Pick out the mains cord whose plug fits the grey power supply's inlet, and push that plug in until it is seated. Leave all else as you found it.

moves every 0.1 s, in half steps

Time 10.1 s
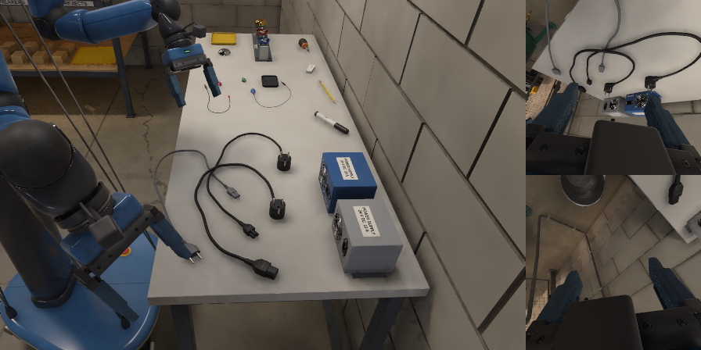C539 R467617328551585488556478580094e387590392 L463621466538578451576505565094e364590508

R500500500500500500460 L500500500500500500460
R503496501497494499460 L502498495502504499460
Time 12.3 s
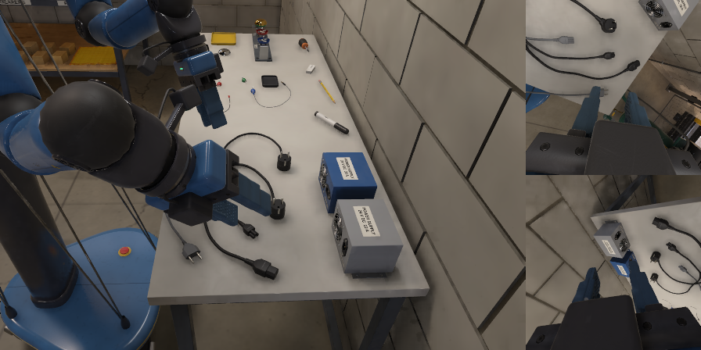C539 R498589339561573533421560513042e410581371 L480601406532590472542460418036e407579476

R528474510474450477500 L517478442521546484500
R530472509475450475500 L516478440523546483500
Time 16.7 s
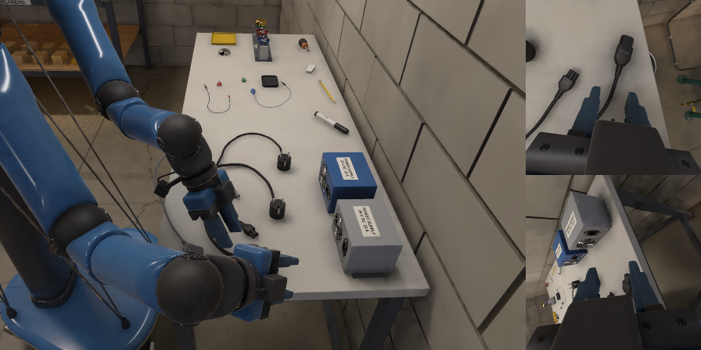C539 R513633344556563554484572433042e425627361 L488649377539590480464494407036e418615451

hold
hold
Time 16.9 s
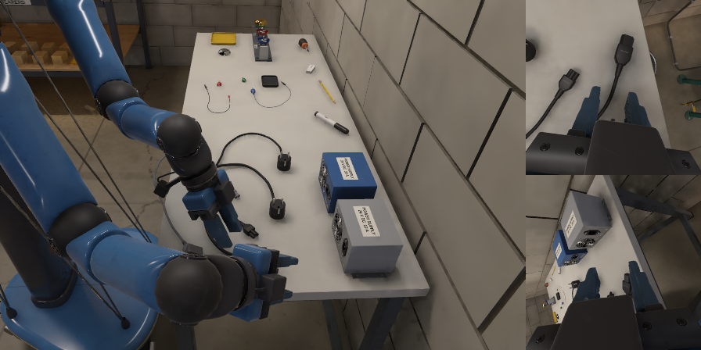C539 R513633344556563554484572432042e425627361 L488649377539590480464494407036e418615451

L502502499500500500492
L505508497500504500500
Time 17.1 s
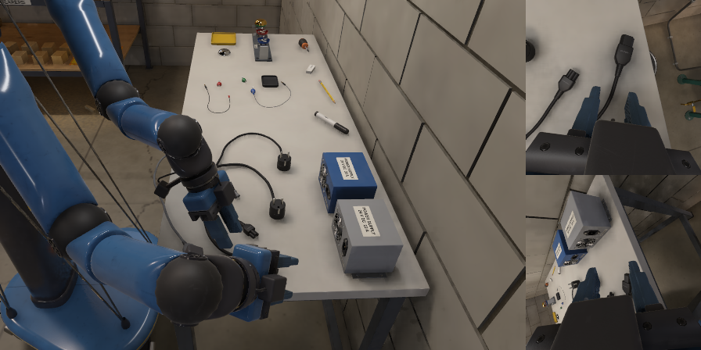C539 R513633344556563554484572433042e425627361 L488649377538590480464494407036e418615451

L512514493501510502500
L519520488501514502500
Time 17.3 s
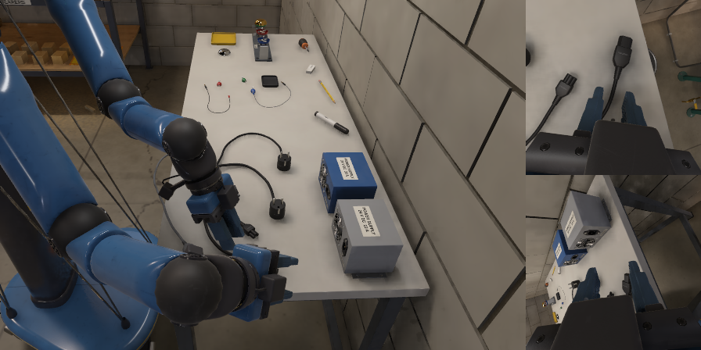C539 R513633344556563554484572432042e425627361 L490651376537590478460495409028e419614450

L524528485501516502500
L524534485501514502500
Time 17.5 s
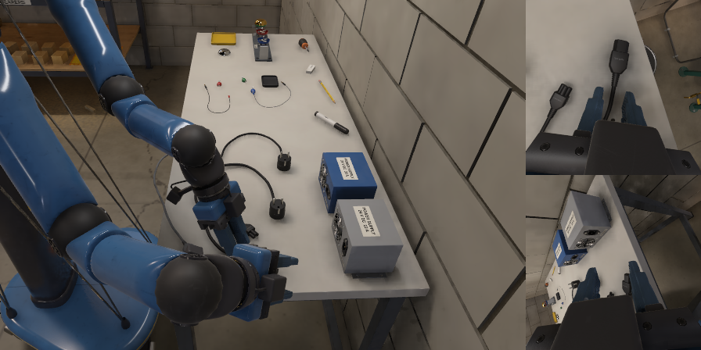C539 R513633344556563554484572432042e425627361 L493655374535591477454495411028e421611450

L520536487501508502500
L513530491
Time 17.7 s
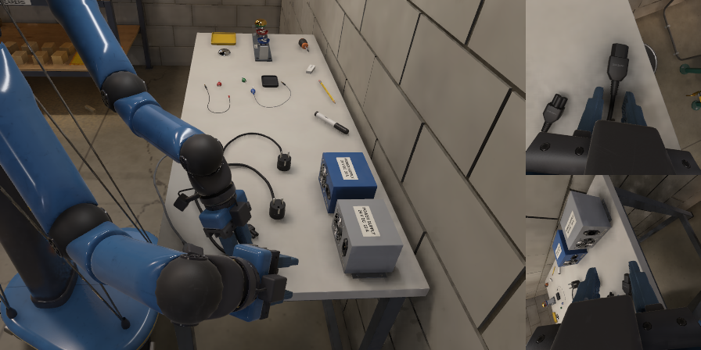C539 R513633344556563554484572432042e425627361 L495659373533591476452495412028e423608448

L506520495
L503510496
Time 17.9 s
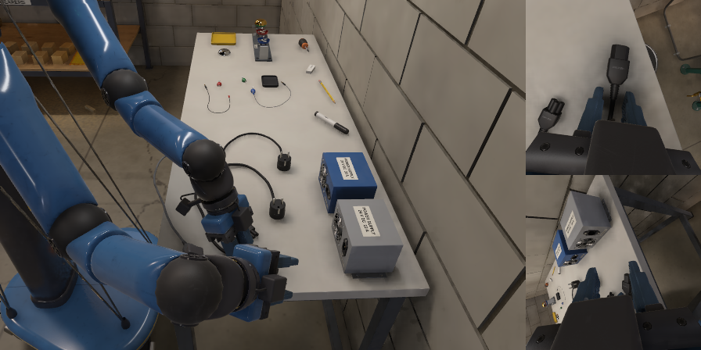C539 R513633344556563554484572432042e425627361 L495660373534591476452495412029e424607448

hold
L500502500
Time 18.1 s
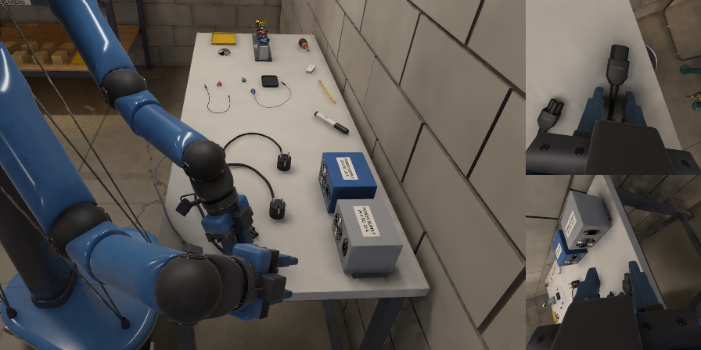C539 R513633344556563554484572432042e425627361 L495660372534591476452495412028e424606448

hold
L500502500500502500472
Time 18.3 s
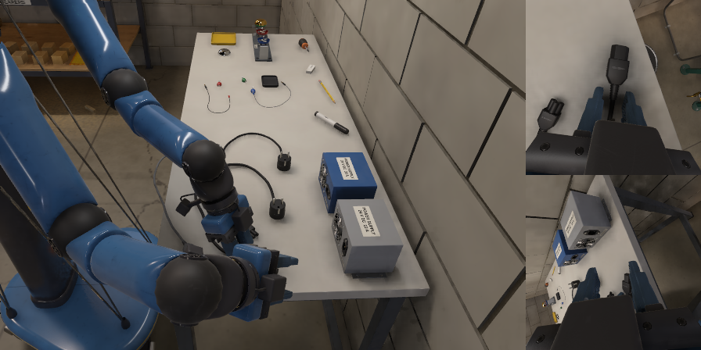C539 R513633344556563554484572432042e425627361 L495661372534591476452495412029e424606448

hold
hold
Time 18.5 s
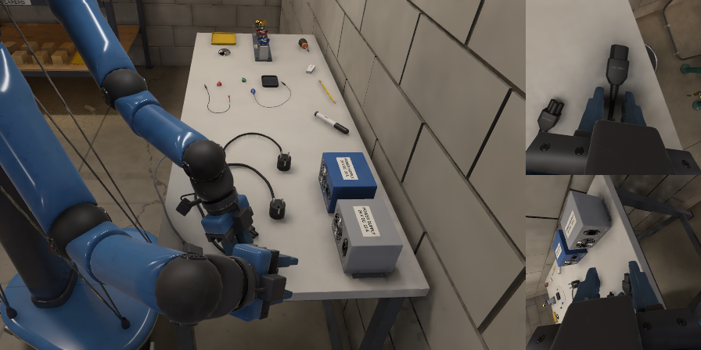C539 R513633344556563554484572432042e425627361 L496661373534591476452495413020e424606448

hold
hold
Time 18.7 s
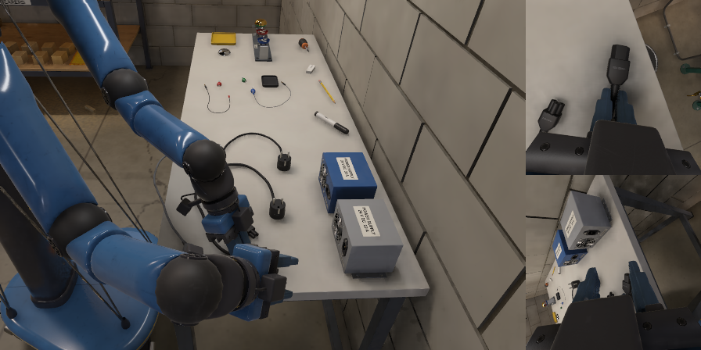C539 R513633344556563554484572432042e425627361 L496661373534591476452495413009e424606448

hold
L500498500
L502488504
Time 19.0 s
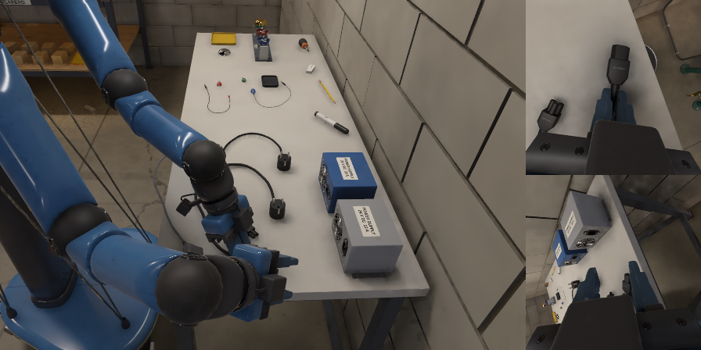C539 R513633344556563554484572433042e425627361 L496661372534591476451495413009e424606448

L505472504
L506454508498498501500
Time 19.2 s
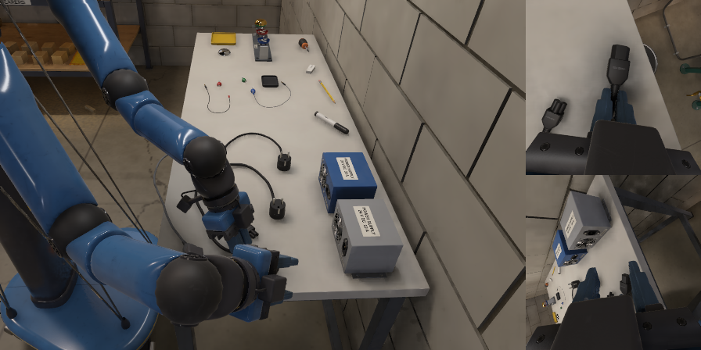C539 R513633344556563554484572433042e425627361 L496658373533591476451495413009e424607448

L508442511495496503500
L513452516480492506500
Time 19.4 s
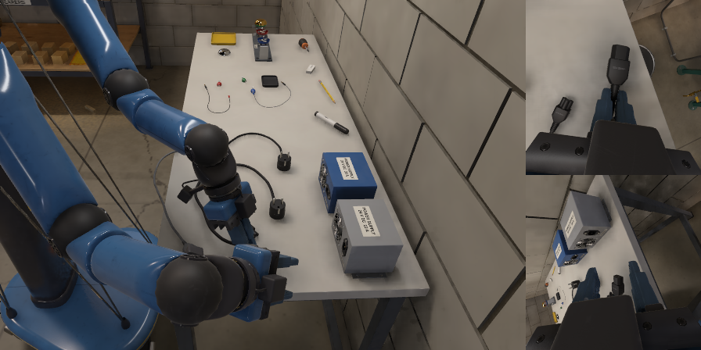C539 R513633344556563554484572433042e425627361 L497651374533591475453493412009e425607449

L516468517467486511500
L517480516462482513500
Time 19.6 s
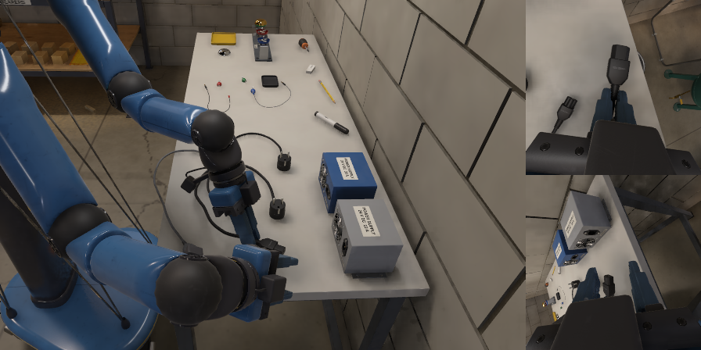C539 R513633344556563554484572433042e425627361 L499648376531588465458480412009e426611453

R499500503 L517486516460482514500
R499500514 L517488516460482514500
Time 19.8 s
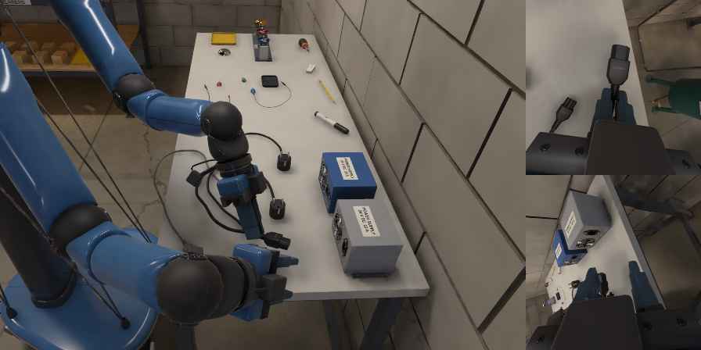C539 R513633345556563554484572433042e425628361 L501646378529584454466465413009e426615458

R495500530499498498500 L517488516459482512500
R491500548 L516488517461482512500
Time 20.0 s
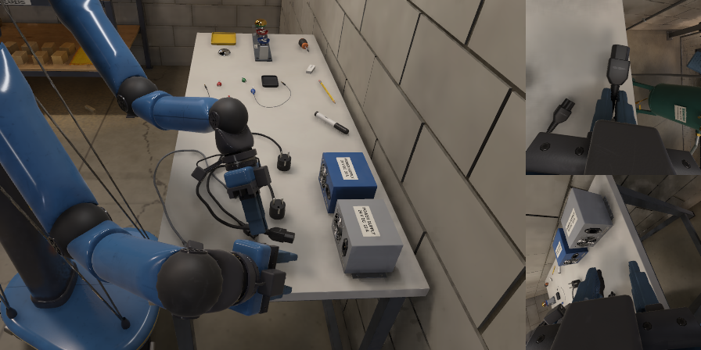C539 R513633348556563554485572432042e425629363 L503645379529577444474450417009e426618463

R491500564499496498500 L515488515464482512500
R489502578498496496500 L514488513468486512500
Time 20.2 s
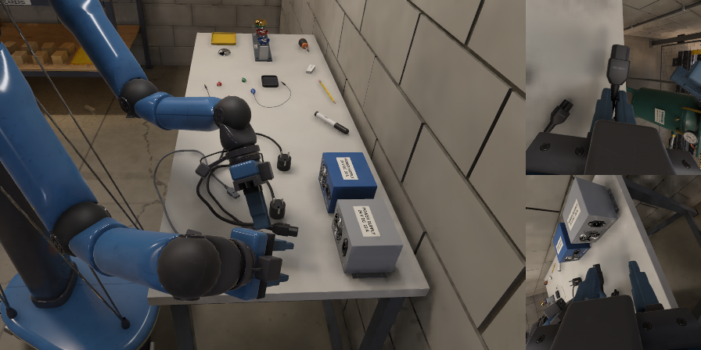C539 R512633354555563555486572432042e423632366 L504643381530570435482438424009e426622467

R487502583498496496500 L513492511475490509500
R490502575499496498500 L508494507482492505500
